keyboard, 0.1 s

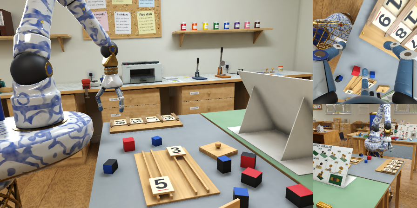R -200 232 965, 0 100 0, 98 0 18, 99, tips 0 -58 146, 50 29 146, -50 29 147. Base. Camera 1118, -1 23 97, 100 4 0

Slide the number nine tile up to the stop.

esc
